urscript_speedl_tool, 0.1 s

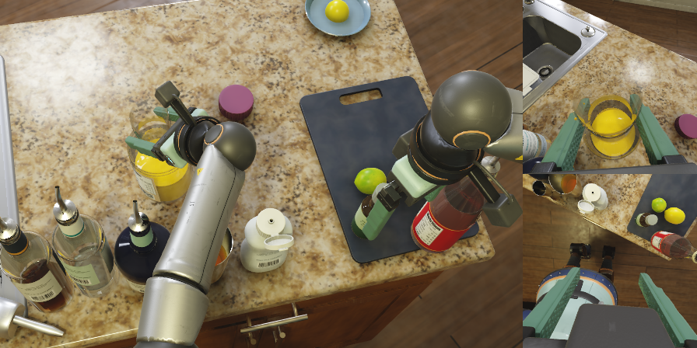R 221 716 306, 0 100 0, 83 0 56, 80. L -105 907 513, -54 68 50, 61 -9 79, 54. Camera 1132, 7 90 44, 100 -8 0

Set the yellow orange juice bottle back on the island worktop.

speedl(in_tool([0.000, 0.000, 0.000, 0.00, 0.00, 0.00]), a=5) # right
rq_move(0) # right
speedl(in_tool([-0.044, -0.005, 0.059, 0.08, 0.01, 0.14]), a=5) # left
rq_move(116) # left
